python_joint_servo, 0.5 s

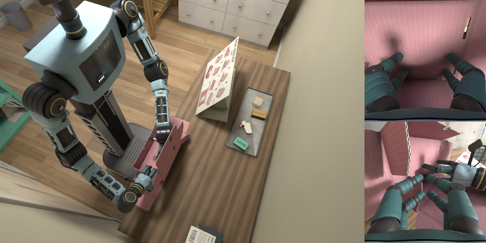R joints -3 16 10 82 68 -94 -105, 373 -211 80, 2 79 -61, -2 61 79, 5, tips 19 -10 131, 19 10 131, -19 11 131, -19 -8 130. L joints 34 -8 -71 56 29 -77 -30, 381 -74 16, 1 0 -100, 1 100 0, 79, tips 18 47 131, 19 -48 131, -19 -44 131, -19 45 131. Torso joints 857. Base. Camera 609 -398 1113, -19 43 -89, 91 41 0
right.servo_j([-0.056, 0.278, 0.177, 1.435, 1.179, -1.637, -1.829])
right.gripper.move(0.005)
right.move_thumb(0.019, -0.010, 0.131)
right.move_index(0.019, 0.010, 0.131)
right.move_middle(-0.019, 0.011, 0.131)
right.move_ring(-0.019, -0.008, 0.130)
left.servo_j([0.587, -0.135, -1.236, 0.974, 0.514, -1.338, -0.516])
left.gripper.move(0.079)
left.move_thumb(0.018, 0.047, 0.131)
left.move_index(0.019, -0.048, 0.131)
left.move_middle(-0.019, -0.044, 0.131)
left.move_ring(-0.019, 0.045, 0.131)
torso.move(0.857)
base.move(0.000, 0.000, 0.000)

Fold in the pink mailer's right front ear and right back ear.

right.servo_j([-0.176, 0.319, 0.250, 1.560, 1.230, -1.696, -1.810])
right.move_index(0.019, 0.010, 0.132)
right.move_ring(-0.019, -0.015, 0.132)
left.servo_j([0.581, -0.144, -1.234, 0.929, 0.521, -1.310, -0.530])
left.gripper.move(0.064)
left.move_thumb(0.018, 0.045, 0.131)
left.move_index(0.019, -0.045, 0.131)
left.move_middle(-0.019, -0.045, 0.131)
left.move_ring(-0.019, 0.045, 0.132)
torso.move(0.856)
